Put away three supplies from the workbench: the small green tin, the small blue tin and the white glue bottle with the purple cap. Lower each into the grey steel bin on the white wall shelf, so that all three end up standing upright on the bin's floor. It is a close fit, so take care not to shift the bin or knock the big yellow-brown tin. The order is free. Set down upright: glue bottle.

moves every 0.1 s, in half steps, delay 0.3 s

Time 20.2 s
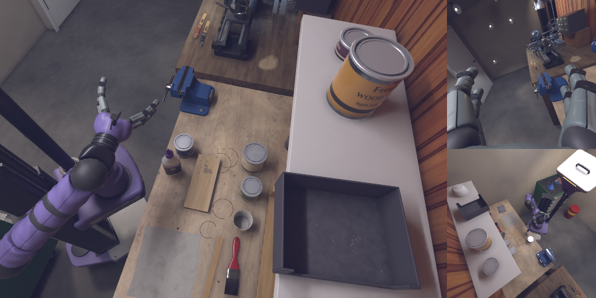C562 R440647371518507598591537480126t518426647i518574647m482574647r482426647e369687271

hold
R503498503
R515496508503500497500
R537494519507502495500
R560494531509502492500e551478497
R581496547511506491500e569468500
R600504559511510491500e585464503
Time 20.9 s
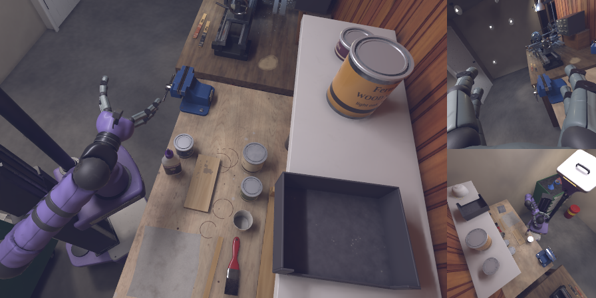C562 R442646372519505598591536481126t518426647i518574647m482574647r482426647e371686270

R612516566508516488500e596462509
R618530577503522487500e603460519
R619548583496526486500e605458529
R613564583488528487500e602456539
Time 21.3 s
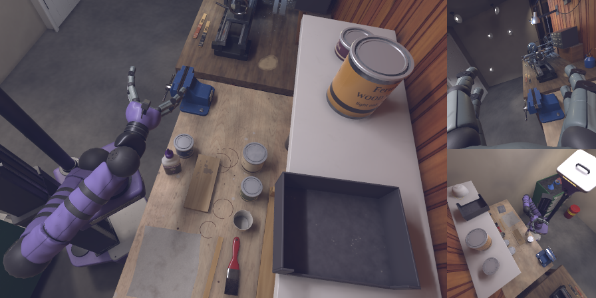C562 R461646383524496597593531479126t518426647i518574647m482574647r482426647e386680270

R602574578481530486500e592458546
R585578570476528485500e581462550
R567576557472526486500e568466549
R550566544472522486500e553468546
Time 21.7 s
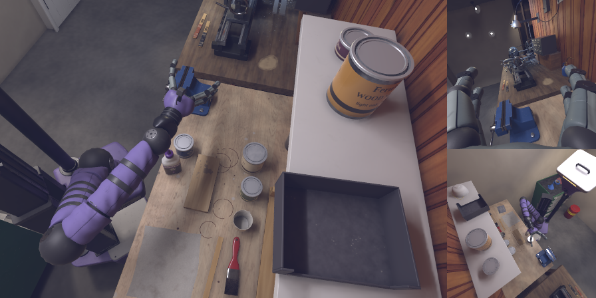C562 R487657401541498591590520461126t518426647i518574647m482574647r482426647e409671277

R536558532475518489500e538474539
R524536518483512493500e523482528
R511518509e511490515
hold
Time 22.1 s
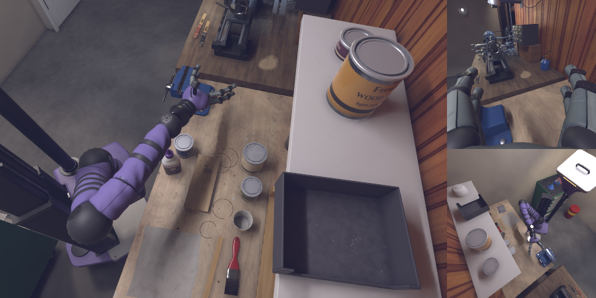C562 R501674413556510582583500444126t518426647i518574647m482574647r482426647e425664287

hold
hold
R492502493497508500500t500504500i500496500m500496500r500504500
R486502488496518502500t500510500i500490500m500490500r500510500
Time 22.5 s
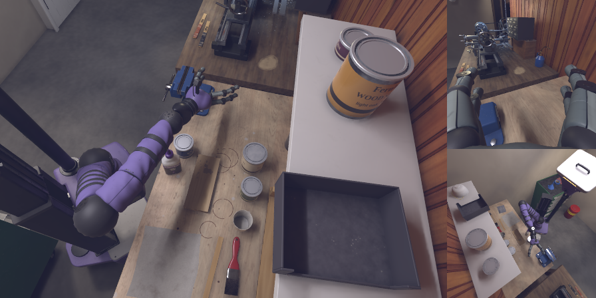C562 R504678414559513579580495441126t518426647i518574647m482574647r482426647e429662291

R478502483497526503500t500512500i500489500m500489500r500511500
R473506479498532506500t500510500i500489500m500489500r500511500
R469506475498536506500t500507500i500490500m500490500r500510500
R469506475496538507500t500505500i500496500m500496500r500504500e439450539
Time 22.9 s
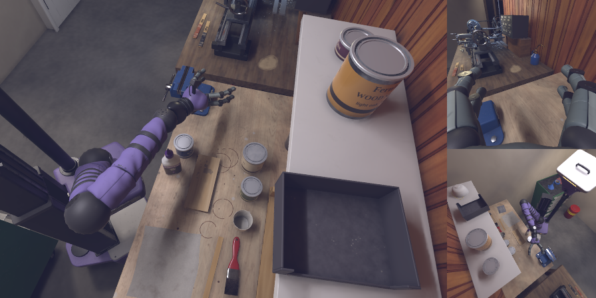C562 R502678412566515573575495434116t518434647i518566647m482566647r482434647e425659292

R471508475496538507500t500505500i500496500m500496500r500504500e445454545
R470508476496536507500t500500501i500492500m500492500r500508500
R470506476498536506500t500516501i500467498m500467498r500533498
R471508475499538507500t500501500i500500499m500500499r500500499
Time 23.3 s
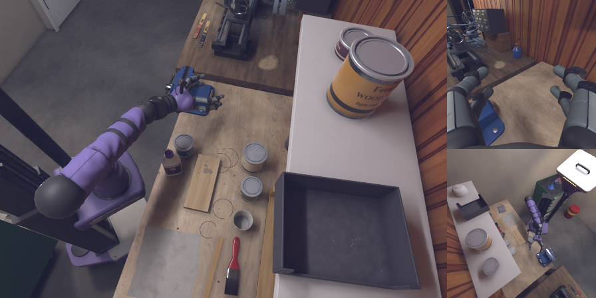C562 R496680406583520552554497416097t518444647i518556647m482556647r482444647e412648298

R471508475499538507500t500498498i500510499m500510499r500490499e479472545
R470508476499538507500e487474545
R473506476499538507500t500498499
R473506476499538507500i500502500m500502500r500498500
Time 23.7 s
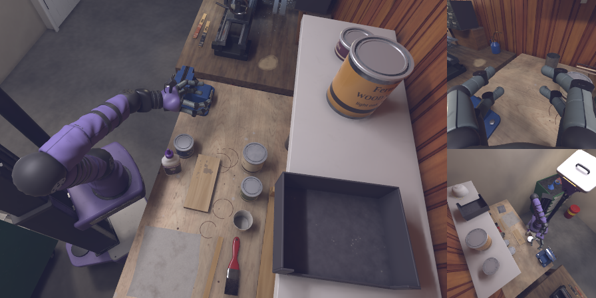C562 R489682400593525527529498404076t518450648i518543647m482543647r482457647e402640308

R473506476501536508500
R473508476502536507500
R473506476502538507500
R473506476502538507500
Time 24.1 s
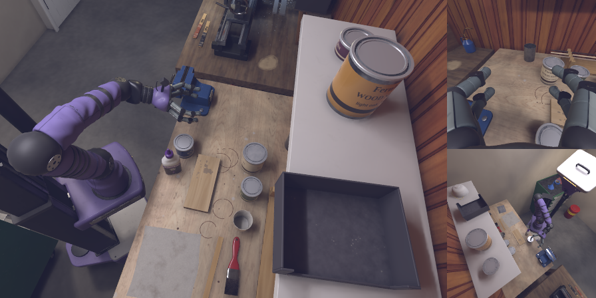C562 R483683394595531500501498400092t518446646i518554646m482554646r482446646e399635319

R474508475502538507500
R476510476502538507500
R477512480503538505500
R480518483505538504500
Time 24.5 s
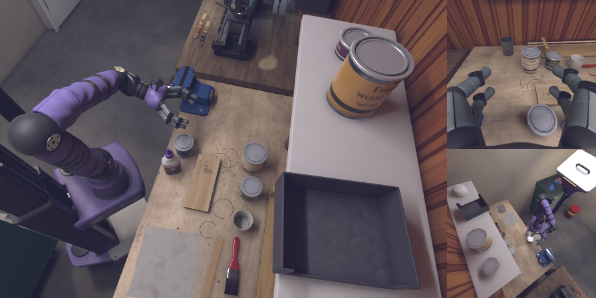C562 R477685387590536474473499404092t518446646i518554646m482554646r482446646e398631329

R485528484505538504500
R488538487503538503500
R491544492502536501500
R495548496502534501500
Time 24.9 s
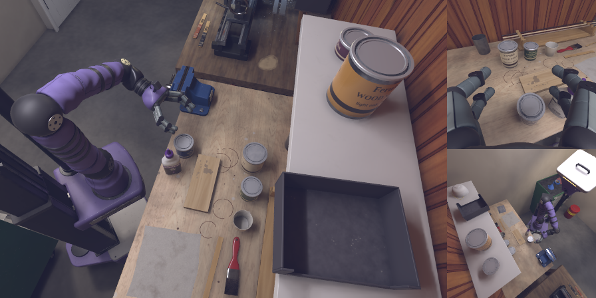C562 R472689382577540451446500416092t518446646i518554646m482554646r482446646e397629341

R498542496502528501500
R501530498502520501500
R500516500
R499506502500502500500
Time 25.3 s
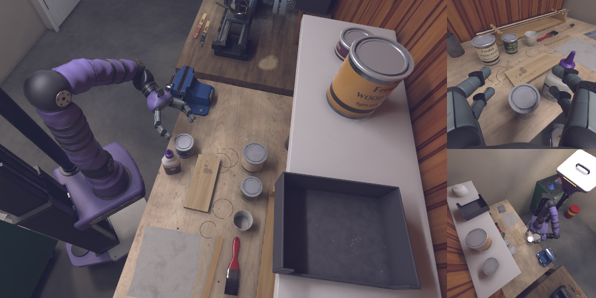C562 R470699380561542433426500433092t518446646i518554646m482554646r482446646e398628358

hold
hold
R502516494
R506536487
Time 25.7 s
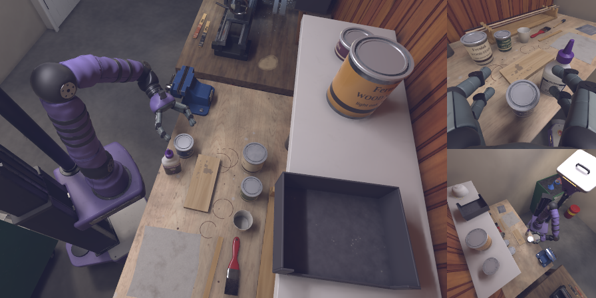C562 R469702380556542429422500438092t518446646i518554646m482554646r482446646e399629365

R510550482
R510554482t500504500i500497500m500497500r500503500
R509546487t500510500i500491500m500491500r500509500
R505532491t500512500i500488500m500488500r500512500
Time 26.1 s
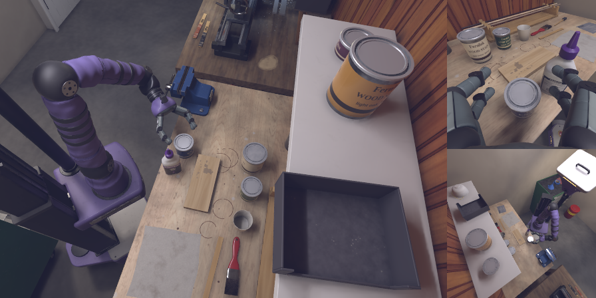C562 R470707378557542429422500438092t518446646i518554646m482554646r482446646e400629367

R501516496i500489500m500489500r500511500
R500506500t500504500i500495500m500495500r500505500
Rt500495500i500494500m500494500r500507500
Rt500511499i500474495m500473495r500528495
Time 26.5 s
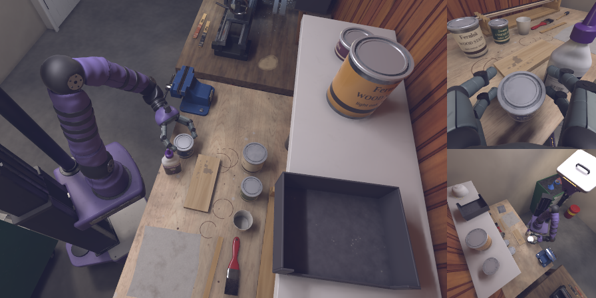C562 R472716375557542429422500438071t518457646i518544646m482544646r482456646e401630374

Rt500527494i500455485m500453485r500547485
Rt500527494m500454484r500547484
Rt500489502i500523505m500499500r500501500
hold
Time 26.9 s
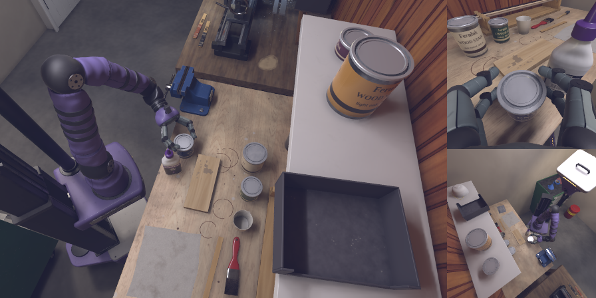C562 R472717376557542429422500438046t518464646i518526644m482541646r482459646e402631374

Rm500499500
hold
R500498500m500497500
R500492500r500504500e495494503
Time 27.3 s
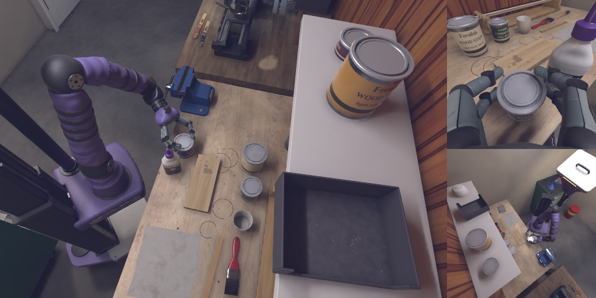C562 R472717376557542429422500438054t518463647i518532646m482542647r482458647e402630374

R500484500m500496500e495484503
R500474500r500505500e499474502
R500462497m500495500e501464498
R498452499r500505500e498458496
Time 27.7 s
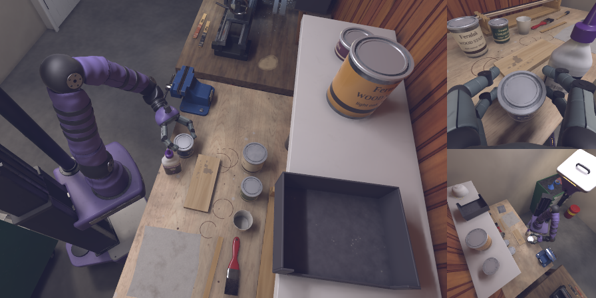C562 R472716376557542429422500438064t518460647i518539647m482542647r482458647e401630374

R500446500m500494500r500506500e498456490
R500452500e500458494
R500458500m500494500e500460500
R499460502m500493500r500507500e500460500
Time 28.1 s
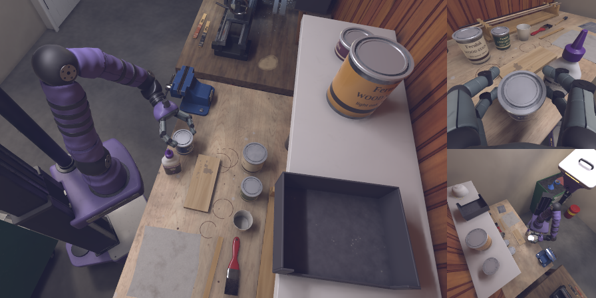C562 R472707375557542429422500438064t518460647i518540647m482542647r482458647e401623374

R500458500e501460498
R500460500m500492499r500507499e502460501
R500460500e499460502
R500460500r500508499e499460502
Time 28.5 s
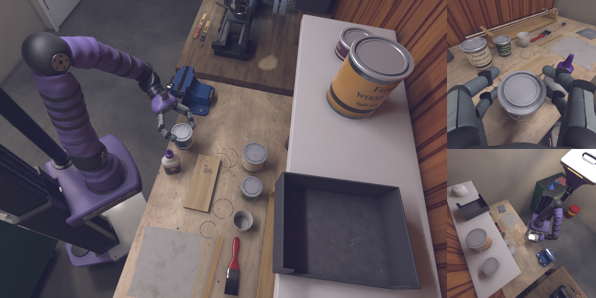C562 R472697376557542429422500438064t518460647i518540647m482542647r482458647e401613373

R498458499m500492499e500460500
R500458500e500460500
R500458500m500491499r500509499e500460500
R500460500e502460501
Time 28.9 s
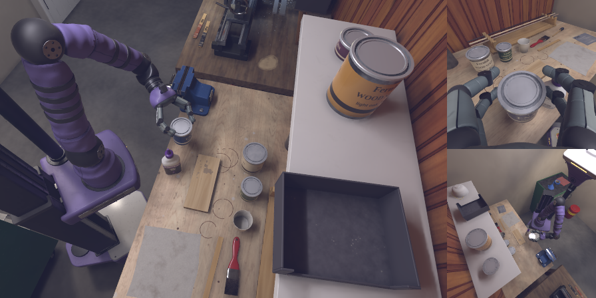C562 R472688376557542429422500438064t518460647i518540647m482542647r482458647e401605373

R498460499r500510499e500460500
R500460500e500460500
R499458502m500490499e500460500
R500458500r500510499e500460500
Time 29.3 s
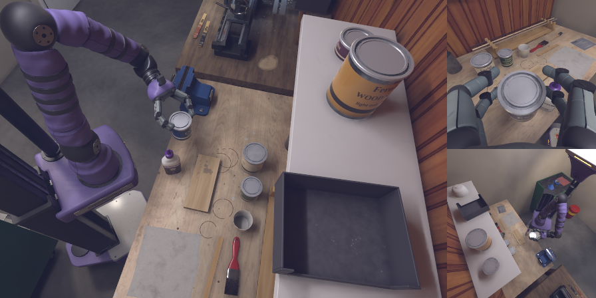C562 R472679376557542429422500438064t518460647i518540647m482541647r482458647e401596373

R500462500r500511499e500460503
R500470500e502462510
R498482499m500489499e502474510
R498492499m500489498
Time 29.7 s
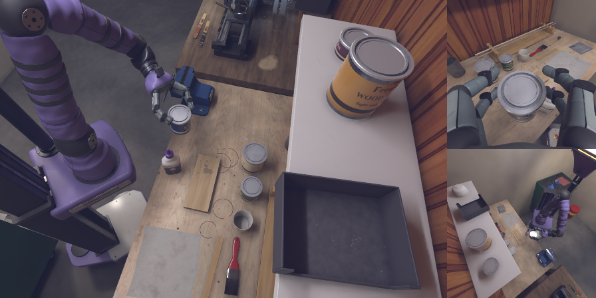C562 R472670376557542429422500438064t518460647i518540647m482541647r482458647e401587373

Rr500512499
Rm500489498
Rm500488499
Rr500513499
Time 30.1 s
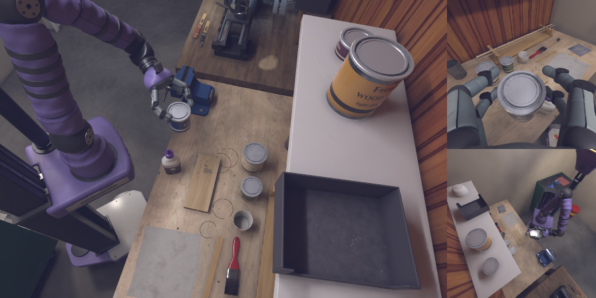C562 R472667375557542429422500438064t518460647i518540647m482541646r482458647e401581375

hold
hold
R508482485m500487499
R515464468500498500500
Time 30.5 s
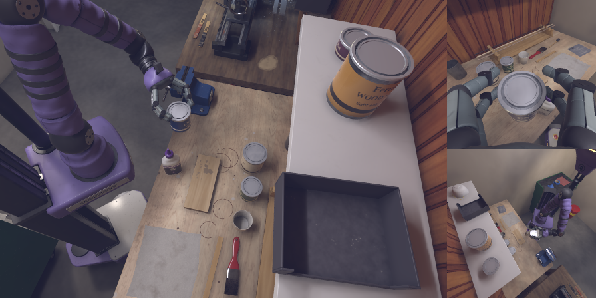C562 R472667375557542429422500438064t518460647i518540647m482541646r482459647e401581374

R521444449500496500500r500513499
R526430437500494500500m500486499r500514498
R531422431500494500500
R532420427500494500500
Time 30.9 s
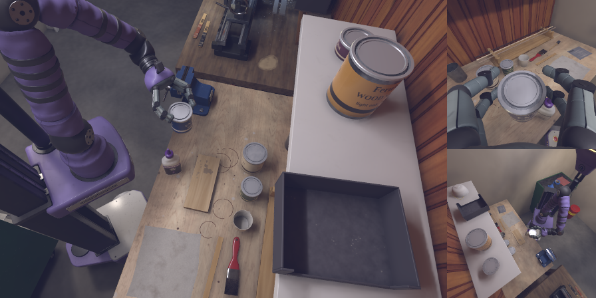C562 R474662371557542430422500437064t518460647i518540647m482541646r482459647e401580369

R531420429498494499500
R528422429498492499500m500485498
R528422429500492500500e477522402
R528422426498492499500m500484498r500514498e477526411
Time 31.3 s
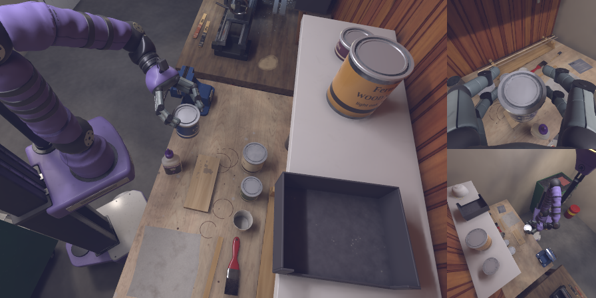C562 R481645356560543433425500433064t518460647i518540647m482542647r482459647e397579344

R529422427498492499500e475528422
R528422429498492499500
R526420427498490499500
R526420425498490499500m500483498r500515498
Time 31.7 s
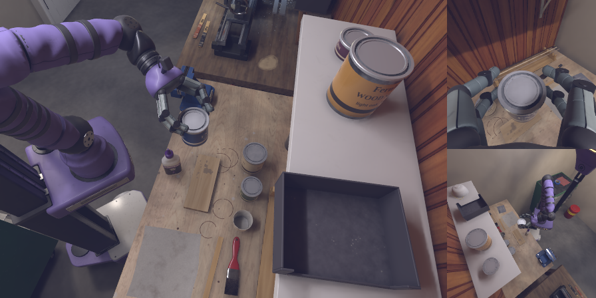C562 R488628339564543436430500429064t518460647i518540647m482542647r482459647e392584323

R526422425500490500500e486526453
R526422427500490500500e493524457
R525422426498488499500e496522462
R523422425498488499500m500483498e501520469
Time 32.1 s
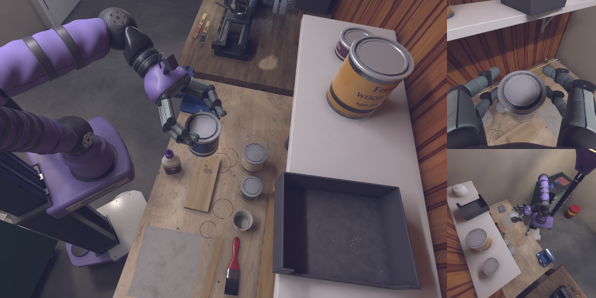C562 R494611323569543441435500424064t518460647i518540647m482541647r482459647e387590310

R523422425498488499500m500482498e507518474
R525424426498488499500e514516478
R523424425498488499500r500516498e521512479
R522424423501488498500m500482497e529510483
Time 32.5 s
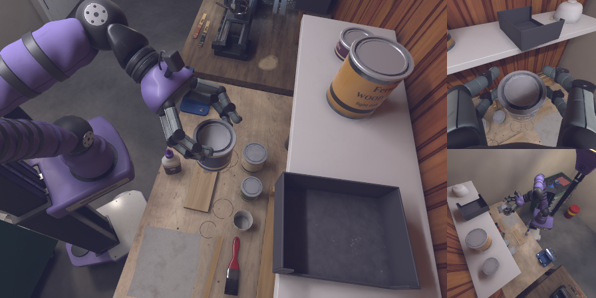C562 R500594307573543447442500419064t518460647i518540647m482541647r482459647e386595301

R521424425501488498500e535508488
R518428431498488499500e541506493
R513444445498490499500
R510462461498494499500m500482497r500517498
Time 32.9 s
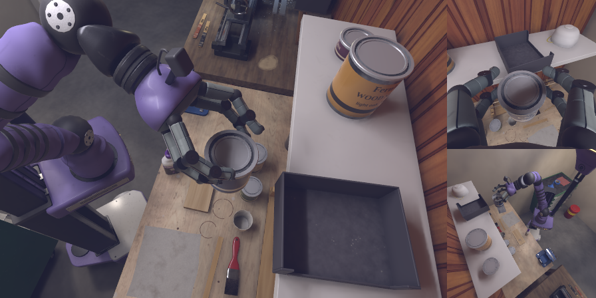C562 R506577290578543455450501414064t518460647i518540647m482541647r482459646e391598297

R504478480m500481497
hold
hold
hold
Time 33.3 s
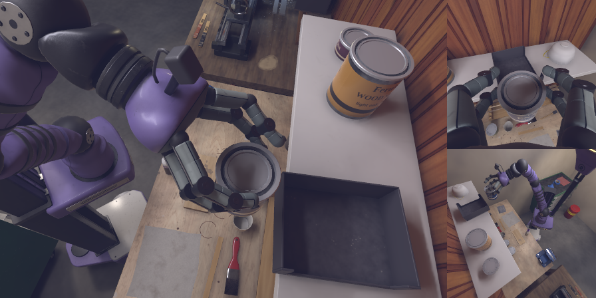C562 R509567279581543460456500410064t518460647i518540647m482541647r482459647e399598296

R500498500r500518498
hold
hold
R520498499
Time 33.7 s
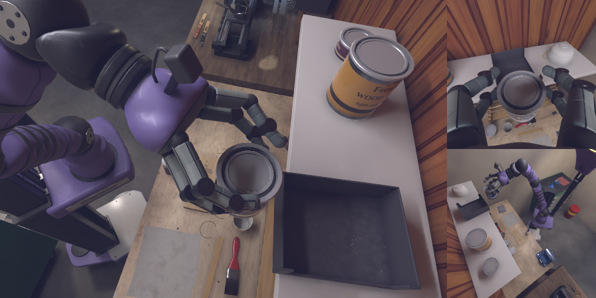C562 R509567279581542459455500411064t518460647i518540647m482541647r482459647e399598296

R541500496m500480497
R565502493
R577502488r500519497
R584500489
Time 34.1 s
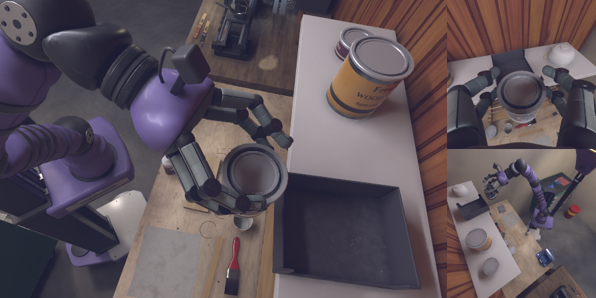C562 R512566279581542459455500411064t518460647i518540647m482541647r482459647e401598297

R587502489
R583506490r500520497
R576510489
R565520490
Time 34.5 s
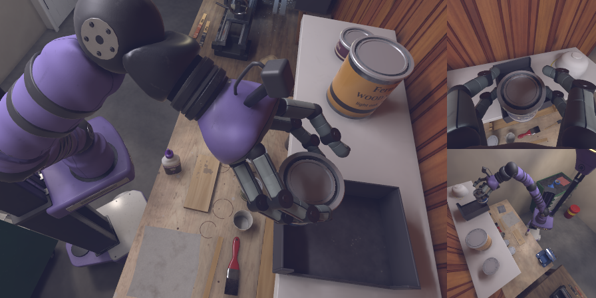C562 R529567276581543460455500410064t518460647i518540647m482541647r482459647e416598301

R556532491
R550536491
R546538493r500521497
R541536496
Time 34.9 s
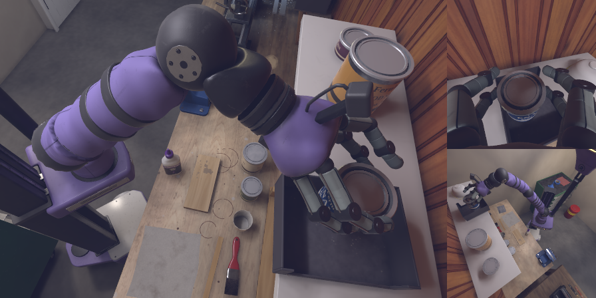C562 R545571274581543460455500411064t518460647i518540647m482541647r482459647e434602307

R532534496
R518528497m500479497
R504522501
hold
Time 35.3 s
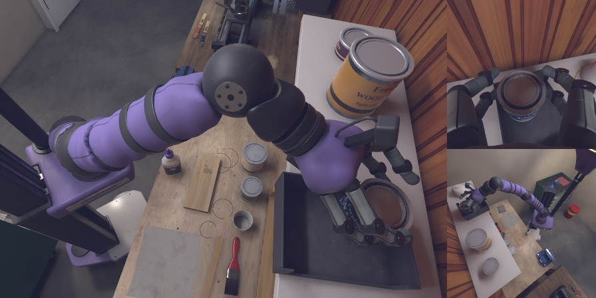C562 R555580273581542459455500411064t518460647i518540647m482541647r482459647e441606307

R496502499m500479496r500522496
hold
hold
R500500500t500497500i500503500m500482497r500519497
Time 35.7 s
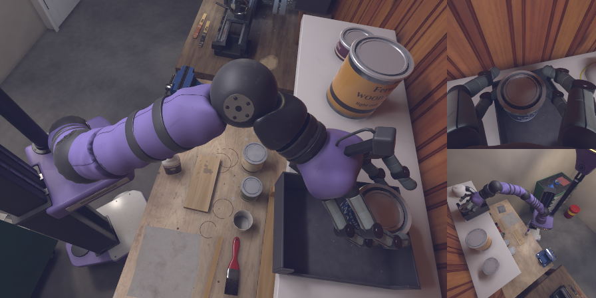C562 R557583273581542459455500411064t518460647i518540647m482540647r482459647e441608304

Rt500492500i500509500m500488499r500513499
Rt500492500i500509500m500490499r500511499
Rm500492499r500509499
Rm500493499r500508499
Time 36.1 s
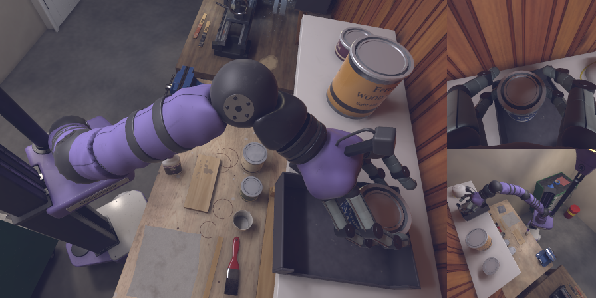C562 R557583273581542459455500411067t518458647i518541647m482541647r482459647e441608304

Rm500494500r500507500
Rm500495500r500505500
Rm500497500r500504500
Rm500498500r500502500
Rm500499500r500501500
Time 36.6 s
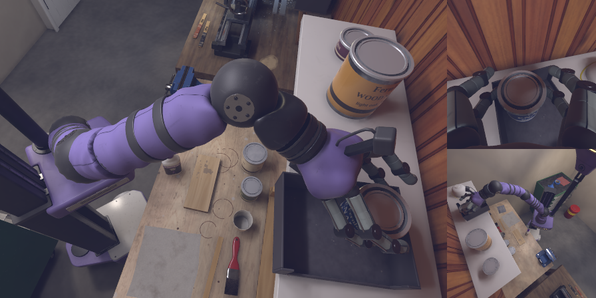C562 R557583273581542459455500411081t518451647i518549647m482542646r482459647e441608304

Rm500501500r500499500
Rm500502500r500499500
Rm500503500r500498500
Rm500504500r500497500
R500498500m500505500r500495500
hold
Rr500497500
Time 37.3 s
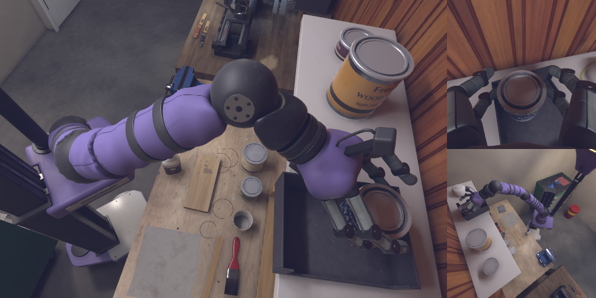C562 R557583273581542459455500411081t518451647i518549647m482544647r482456647e441608304

hold
hold
R488482505
R473464513
R453460523
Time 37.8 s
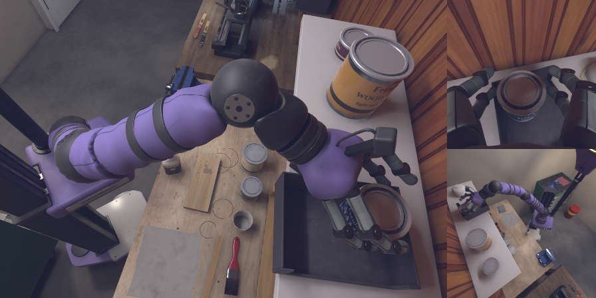C562 R557583273581542459455500411081t518451647i518549647m482548647r482452647e441608304

R440470529
R422480538
R408490544
R402496547e394472481
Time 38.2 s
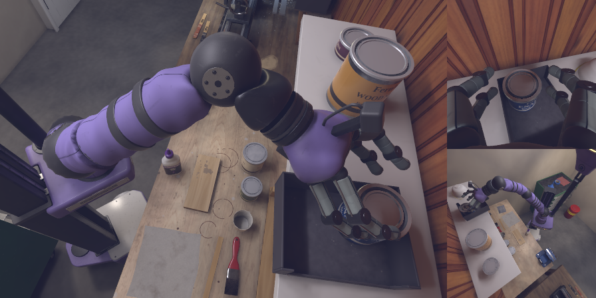C562 R550577276581542459455500411081t518451647i518549647m482549647r482451647e437605305

R404498549502498501500
R407504551502496501500
R412512548502494501500
R432524538502490501500
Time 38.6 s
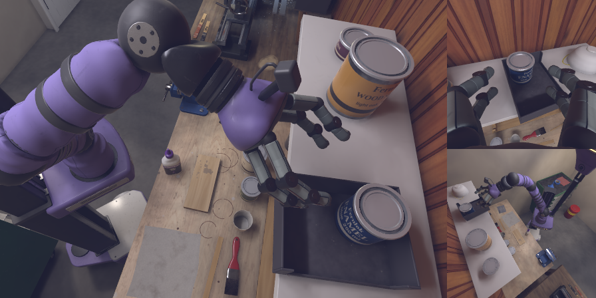C562 R530575286581542459455500411082t518451647i518549647m482549647r482451647e416599299

R457536531502486501500
R483544520502486501500
R498550511500484503500
R507568514502478504500
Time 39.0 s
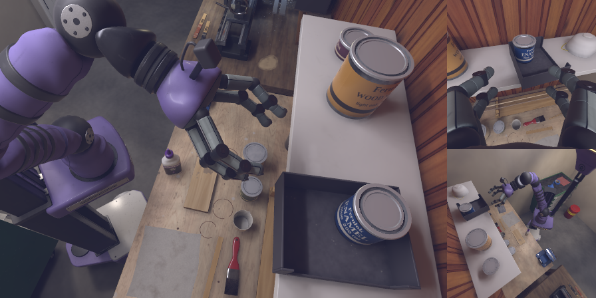C562 R513579296583542464460500408082t518451647i518549647m482549647r482451647e398599296

R511586518502472504500e498562442
R514596520502470501500e503570439
R519600524500470503500e505572443
R519602527502470504500
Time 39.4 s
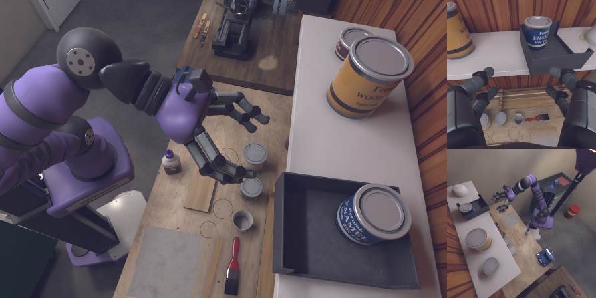C562 R512592300587544476474500403082t518451647i518549647m482549647r482451647e393606287

R519602530502470504500t500497500i500503500m500503500r500497500
R519600530500472503500t500495500i500505500m500505500r500495500
R520598531500472503500m500505500r500495500
R523598534500474503500e510544480
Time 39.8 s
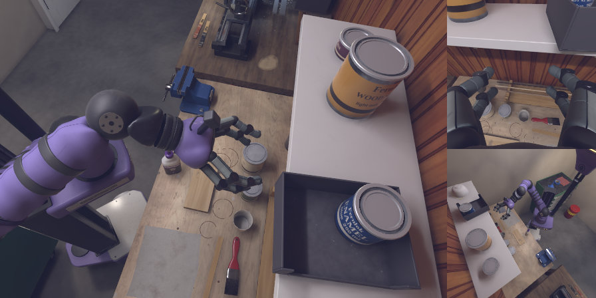C562 R516614306589546497496500400082t518451647i518549647m482549647r482451647e394621275

R525598535500474503500e501516493
R524596537500476503500e504504498
R525594535500478503500e515506498
R528590535500478503500e523500501
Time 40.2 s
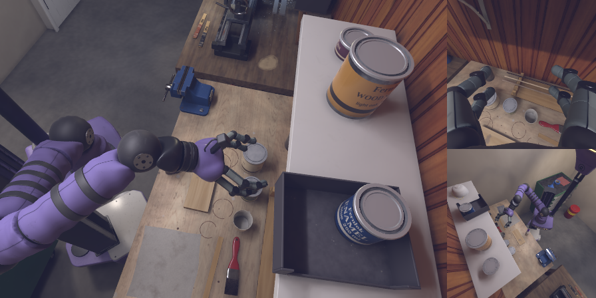C562 R521637314587547515517500401091t518447647i518553647m482554647r482446647e397634269

R525580532499480502500e528508498
R517562526499486502500e525508498
R514550520500490503500e521500503
R513558519499492502500e523510499
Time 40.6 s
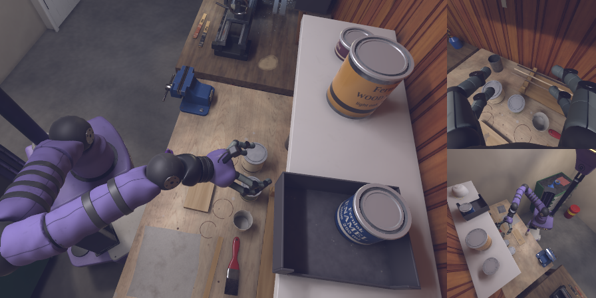C562 R527657322582549529533500406091t518446647i518553647m482554647r482446647e400634268

R514576518500492500500e524506500
R512592513502492501500e526498504
R506600511499494502500e527512500
R505602507e528532493
